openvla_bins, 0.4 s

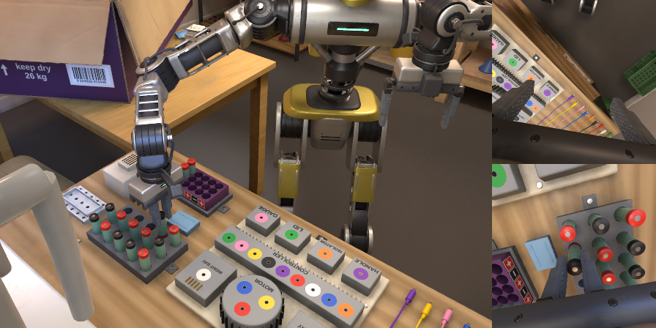R -187 117 1001, 0 79 62, -63 48 -61, 20. L 330 -86 885, -1 79 62, 100 5 -5, 110. Base. Camera 797, 1 -79 -62

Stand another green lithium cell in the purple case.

138 67 119 128 128 128 32 128 128 128 128 128 128 255 128 128 128
